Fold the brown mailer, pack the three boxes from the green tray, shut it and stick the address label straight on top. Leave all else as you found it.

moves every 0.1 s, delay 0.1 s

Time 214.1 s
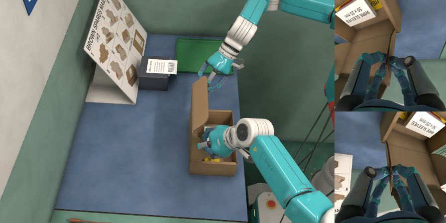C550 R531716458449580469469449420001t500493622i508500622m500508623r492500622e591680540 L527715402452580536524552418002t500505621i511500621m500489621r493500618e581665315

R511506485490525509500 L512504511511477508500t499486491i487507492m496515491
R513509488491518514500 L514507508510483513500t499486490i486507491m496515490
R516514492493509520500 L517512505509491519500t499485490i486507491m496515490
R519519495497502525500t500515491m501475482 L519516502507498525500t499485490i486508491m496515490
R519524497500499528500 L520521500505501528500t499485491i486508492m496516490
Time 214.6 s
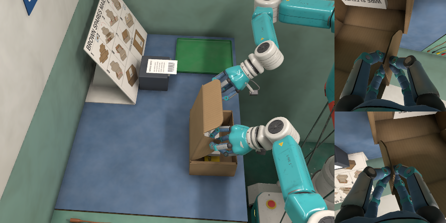C550 R539720453418553479467426442002t500493622i509500623m500509624r492500622e592695536 L535720406421554531526574438003t500505621i513500621m500488621r493500618e579680318

R517526498502496528500 L517523498502503528500t499485490i486508491m496516490
R514525501505493525500 L514522497499506526500t499485490i486508491m496516490e512539495
R510520502507492520500 L510518496496508521500t499485490i485508491m496516490
R506513502507493512500 L506511497496507513500t499485490i486509491m496516490
R502508501505494505500 L503505498497505507500t499492495i492503496m498509495r506500496
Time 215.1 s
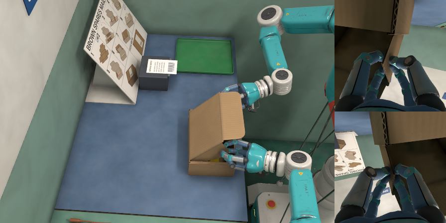C550 R546730454406520474502424435002t500493622i509500623m500509624r492500622e599709539 L542729404410521538490575435003t500505621i513500621m500488621r493500618e584696315

R500504500503497502500 L501502499t500499500i499500500m500501500r501500500
R500502499m501475481 Lt500501500i501500500m500499500r499500500
Rm501475481 Lt500503500i502500500m500497500r498500500
Rm501474481 Lt500504500i503500500m500496500r497500500
Ri477501484m501474481r521501485 Lt500510501i506500500m500494500r494500501
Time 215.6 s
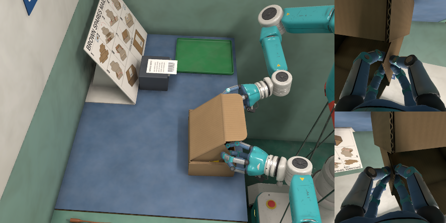C550 R546731454406518472506427432002t500493622i509500623m500509624r492500622e601709540 L542730404410518541485573434009t500508622i516500622m500485622r490500619e585697314

Rt500514491i477501484m501474481r521501485 Lt500512501i506500500r494500502
Ri477501483m501474481r521501485 Lt500512501i503500501m500498501r494500503
Ri477501483m501474481r521501485 Lt500509501i500500501r496500503
Ri477501483m501474480r521501485 Lt500502501m500500501r497500503
Ri477501483m501474480r521501485 Lt500498500r498500501
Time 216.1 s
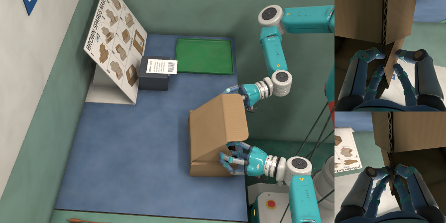C550 R546731454406518471507427432002t500493622i509500623m500509623r492500622e601709540 L542730404411518541485573434027t500521623i520500623m500481623r482500623e585697314

Ri477501483m502474480r521501485
Ri477501484m502474481r521501486 Lr499500500
Ri477501484m502474481r521501486
Ri477501483m502474480r521501485
Ri477501483m502474480r521501485 L506498499500499500500
Ri477501483m502474480r521501485 L517498497500496500500
Ri477501483m502474480r521502485 L524498495500495500500t500502500i502500500m500497500r497500500
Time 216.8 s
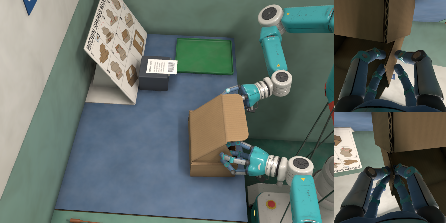C550 R546731454406518471507427432002t500493622i509500623m500509623r492500622e601709540 L545730404410518538487573433025t500520623i519500623m500481623r481500623e585699314

Rt501514492i477502483m502474480r521502485 L520497492e503504498
Ri477502483m502474480r521502485 L513497493i502500500e507505492
Ri477502483m502474480r521502485 L506498496m500499500e515518490
Rt501513492i477502484m502474480r521502486 Le522529490
Rt501513492i477502484m502474480r521502486 L500498499e525531491
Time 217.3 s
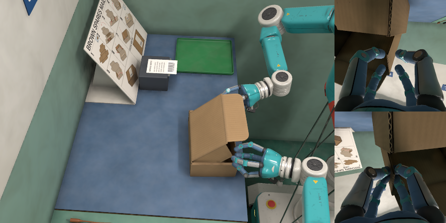C550 R546731454406518471507427432002t500493623i509500623m500509623r492500622e601709540 L552730401409519536488573433030t500521623i521500623m500478623r478500623e592707311

Rt501513492i477502484m502474480r521502486 Le526532494
Rt501513492i477502484m502474480r521502486 Le527533497
Rt501513492i477502483m502474480r521502486 L500499500e528533500
Rt501513492i477502483m502473479r521502485 L500499499499500501500e529532502
Rt501513492i477502483m502473479r521502485 L500499499e530531505
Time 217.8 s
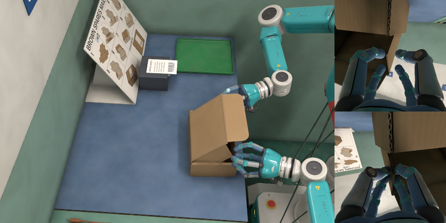C550 R546731454406518471507427432002t500493623i509500623m500509623r492500622e601709540 L551730401409519536488573433030t500522623i521500623m500478623r478500623e606725309

Rt501513492i477502483m502473479r521502485 Le531531508
Rt501513492i476502483m502473479r521502486 L500498499e532531511
Rt501513492i476502483m502473479r521502486 Le533530514
Rt501513492i476502483m502473479r521502486 Le533528518
Rt501513492i476502483m502473479r521503486 Le533526521
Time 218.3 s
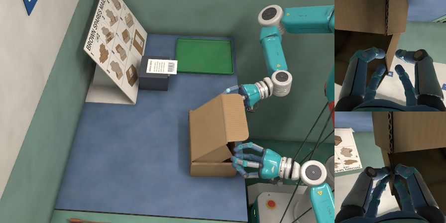C550 R546731454406518471507427432002t500493623i509500623m500509623r492500622e601709540 L551729401409519537488573433030t500522623i521500623m500478623r478500623e624741316

Rt501513492i476503483m502473479r521503486 L500500499e533524523
Rt501513492i476503483m502473479r521503486 Le532522526
Rt501513492i476503483m502473479r521503486 Le531520529
Rt501513492i476503483m502473479r521503486 L501499499500499500500e530518531
Rt501513493i476503483m502473479r521503486 Le529515533
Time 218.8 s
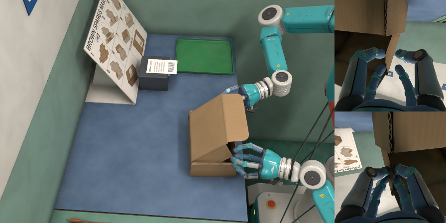C550 R546731454406518471507427432002t500493623i509500623m500509623r492500622e601709540 L551730401409519536488573433030t500522623i521500623m500478623r478500623e641752331

Rt501513493i476503483m502473479r521503486 Le527512534
Rt501513493i476503483m502473479r520503486 L500499500e526509535
Rt501513492i476503483m502473478r520503486 Le524507536
R499501500500499500500t501513492i476503483m502473478r520503486 L500499498t500503500i503500500m500497500r497500500e522505535
Rt501512492i476503483m502473478r520503486 L501499486t500511500i511500500m500489500r489500500e516501512
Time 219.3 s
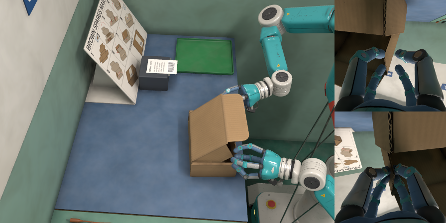C550 R546731454406518471507427432002t500493623i509500623m500509623r492500622e601709540 L551729401409519537488573433031t500522623i522500623m500478623r478500623e654757350

Rt501512492i476503482m502473478r520503486 L502498471499500500500t500519500i519500500m500481500r481500500e507498481
Rt501512493i476503483m502473479r520503487 L500491471488501496500t500522500i523500500m500477500r477500500e480497471
Rt501512493i476503483m502473479r520503487 L496482481476501490500t500516500e446495480
Rt501512493i476503483m502473478r520503487 L493477486470500487500e431493503
Rt501512493i476503483m502473478r520503487 L494478487470500486500e435492531
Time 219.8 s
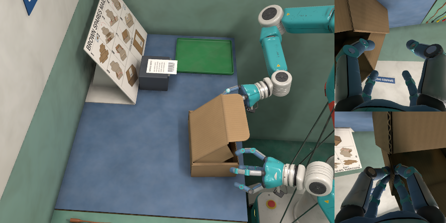C550 R546731454406518471507427432002t500493622i508500623m500509623r492500622e601709540 L550724388412539529495551414079t500547623i546500623m500454624r454500623e637755343

Rt501512493i476503483m502473478r520503487 L497481491475501487500e442489529
Rt501512493i476503483m502473478r520503487 L499487497484503490500e456487512
Rt501512493i476503483m502473478r520503487 L499492499490504492500e469488503
R500500501t501512493i476503483m502473478r520503487 L499493501493505493500e474489503
Rt501512493i476503483m502473478r520503487 L499492502493505494500
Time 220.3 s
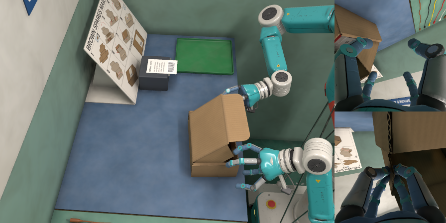C550 R546731454406518471507427432002t500493622i508500623m500509623r492500622e601709540 L549718386422559519496525403082t500548623i547500623m500453623r453500623e618750350

Rt501512493i476503483m502472478r520503487 L499490504494506495500e468479479
Rt501512494i476503483m502472478r520503487 L500491504493506494500e458462446
Rt501512494i476503483m502472478r520503487 L500493501493504493500e460454444
Rt501512493i476503483m502472478r520503487 L500493500493504493500e468457461
Rt501512493i476503483m502472478r520503487 L500492502493506493500e473459473
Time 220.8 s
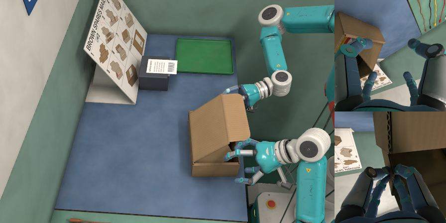C550 R546731454406518471507427432002t500493623i508500623m500509623r492500622e601709541 L549714387432571516489512401082t500548623i547500623m500453623r453500623e596730331

Rt501512493i476503483m502472478r520504487 L498488504487510488500e465439474
Rt501512493i476503483m502472478r520504487 L497481505480514482500e458417481
Rt501512493i476503482m502472477r519504487 L497477507478517479500e462413495
Rt501512493i476503482m502472477r519504487 L498481522482520478500e470430512
Rt501511493i476503482m502472477r519504487 L497486538488523478500e475444529
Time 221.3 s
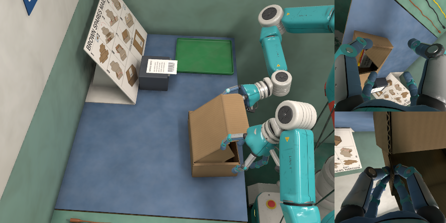C550 R546731454406518471507427432002t500493623i508500623m500509623r492500622e601709541 L548707389457590504467489406082t500548623i547500623m500453623r453500623e579699324

Rt501511493i476503482m502472477r519504487 L496489546490525478500e479451538
Rt501511493i476503482m503472477r519504487 L496491549492524479500e483455547
Rt501511493i476503482m503472477r519504487 L497499561495519481500e488457556
Rt501511494i476504483m503472478r519504488 L499508568498512484500e493467562
Rt501511494i476504483m503472478r519504488 L500513546500505491500e497489543
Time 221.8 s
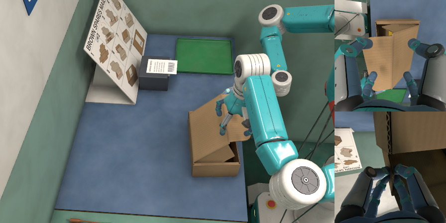C550 R546731454406518471507427432002t500493622i508500623m500508623r492500622e601709540 L546705422498600499429498429082t500548623i547500623m500453623r453500623e568667354

Rt501511494i476504483m503472478r519504488 L501514516e499506514
Rt501511494i476504483m503472478r519504488 L502511500501500500500e500506497
Rt501509495i481502488m502478484r515502491 L502508499e500506496
Rt500503499i493501497m501492496r505501498 L501504500e500506497
Rt500499500i501500500m500501500r499500500 Le500502499
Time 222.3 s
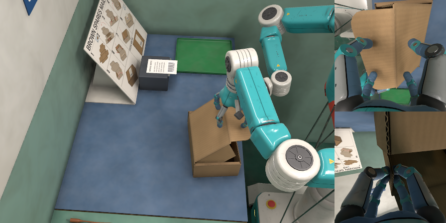C550 R546731454406518471507427432002t500493623i508500623m500509623r492500622e601709541 L547710426500600500428500430082t500548623i547500623m500453623r453500623e568669357

Rt500498500i502500500m500502500r498500500
Rt500497500i503500500m500503500r496500500
Rt500496500i504500499m500504499r495500500
Rt500490500i509500499m500509499r490500500
Rt500489500r493500501
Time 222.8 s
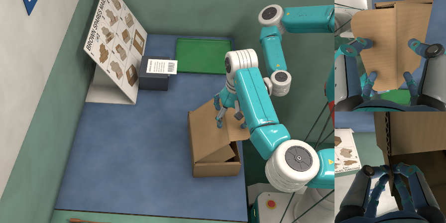C550 R546731454406518471507427432014t500487623i514500623m500514623r486500622e601709541 L547711426500600500428500430082t500548623i547500623m500453623r453500623e568670357

Rt500493500m500505500
Rt500498500i502500501 L501499500
Rt500501500r499500500
hold
hold
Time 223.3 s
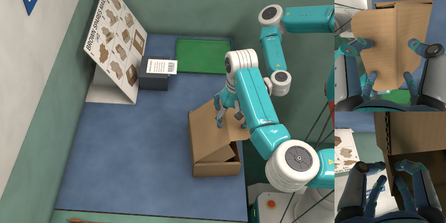C550 R546731454406518471507427432025t500480623i519500623m500519623r481500623e601709541 L547711426500600500428500430082t500548623i547500623m500453623r453500623e568670357

hold
hold
hold
L501500500
hold
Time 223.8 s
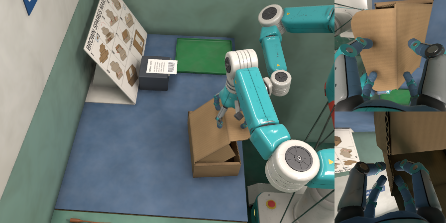C550 R546731454406518471507427432024t500481623i519500623m500519623r481500623e601709541 L547711426500600500428500430082t500548623i547500623m500453623r453500623e568670357

hold
hold
R507497502t500498500i502500500m500502500r498500500 Lm500499499
R513496505t500496500i505500500m500505500r495500500
R515496509t500488500i513500500m500513500r487500500e506497509
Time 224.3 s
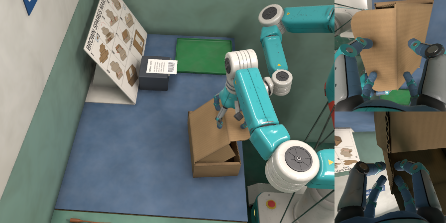C550 R549731455406518470507427432028t500479623i520500623m500521623r479500623e602709542 L547711426500600500428500430082t500548623i547500623m500452623r453500623e568670357

R513496514t500484500i516500500m500516500r484500500e507494513
R508497523e513490521 Lm500500501
R504498529502499501500
R500499522513492503500 Li501500500
R497502510525485505500
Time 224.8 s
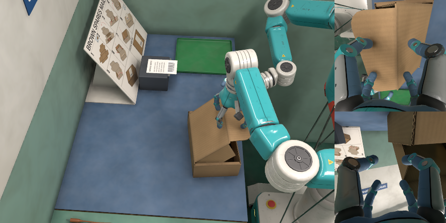C550 R552730466407519467512433427059t500463623i536500623m500536623r464500623e609702553 L547711426500600500428500430082t500548623i547500623m500452623r453500623e568670357

R495502504530482507500
R496502503531481507500e496461507
R496502502532481507500e493459503 Lm500501500
R496501501532481506500
R496500499531482506500
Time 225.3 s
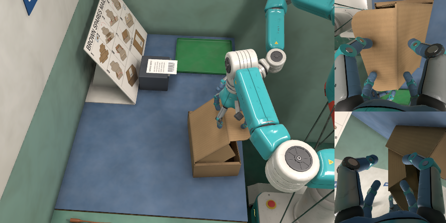C550 R550732467419533451547486413060t500463623i536500623m500536623r464500623e607681556 L547711426500600500428500430082t500548623i548500623m500452623r453500623e568670357

R496500496530482507500
R497502490528483506500
R498503486523486505500e479471477 Le500499500
R499506490513492502500e485487482
R500509497e493502492 L501499500
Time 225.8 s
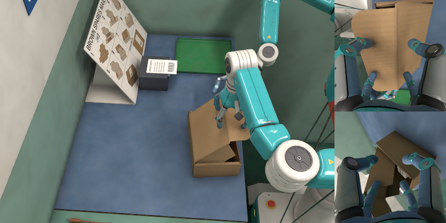C550 R548735463430548448568527432060t500463623i536500623m500536623r464500623e599667548 L547711425500600500428500430082t500548623i548500623m500452623r453500623e568670357

R501510501501500500500e498509498 L502502502500497500500
R501508500e498510498 L502505502500495500500
Rm500501501 L502509501500496500500
Rm500503502 L501510501
Rm500505502 L500511501500500502500
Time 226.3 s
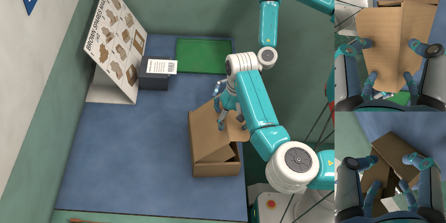C550 R548737462430548447569527433056t500463623i536500623m500533622r464500623e598669548 L548714426500600500432500427081t500548623i548500623m500453623r453500623e568671357

L500511501500500505500
Rm500506502 L500511500500500510500i499500500m500499499
Rm500507502 L500511500500500513500
L499512500499499513500m500499500
R499506502m500508503 L498513500499499512500
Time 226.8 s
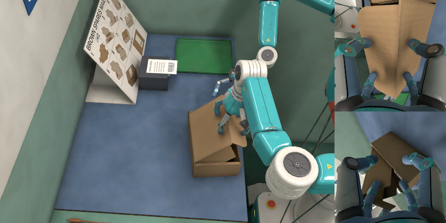C550 R548737462430548447569526432057t500463623i536500623m500534622r464500623e598669548 L547721426483598499433488426082t500548623i549500623m500452623r453500623e568674355

Rm500509503 L496512500500500509500i497500500
L493511500500500505500
Rm500510502 L492510500500500502500m500501500
Rm500511502 L494509500i496500501
Rm500512502 L496505500
